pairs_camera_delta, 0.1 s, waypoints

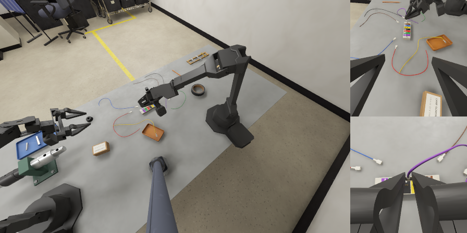R -162 -102 723, -36 2 93, 79 -53 32, 9. L -408 14 531, 67 -16 72, 60 69 -41, 66. Camera 652, 0 -50 -87

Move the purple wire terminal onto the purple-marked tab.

R: position x=+0 y=+0 z=-2 rotation rx=-0.1 ry=+0.4 rz=-0.4 grip=-9 | L: position x=+0 y=+0 z=+0 rotation rx=+0.0 ry=+0.1 rz=-0.2
